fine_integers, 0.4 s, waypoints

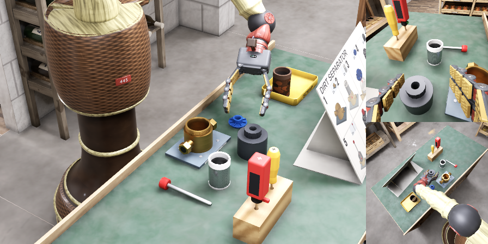R 760 118 137, 57 -62 -54, -74 -68 0, 89. Camera 1897 -740 1102, -71 41 -58, 52 85 -3
75957,11798,13665,22555,-9864,12298,8853

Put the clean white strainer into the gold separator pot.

84565,-316,12385,19117,-13641,10657,8854
